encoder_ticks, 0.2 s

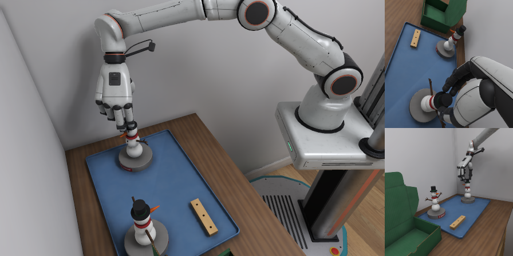R joints 4 50 56 -1 94 -132, 740 33 219, 3 -18 -98, -4 98 -18, 37, tips 21 37 177, 34 96 178, 9 96 178, -14 57 94, -30 55 85. Torso joints 583. Base. Camera 544 743 814, -2 -74 -67, -100 2 1
2096,2612,2684,2039,3113,551,37,21,37,177,34,96,178,9,96,178,-14,57,94,-30,55,85,583,0,0,2048

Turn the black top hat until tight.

2083,2706,2524,1902,3332,293,33,21,41,177,34,92,178,9,93,178,-14,57,94,-30,55,85,583,0,0,2048
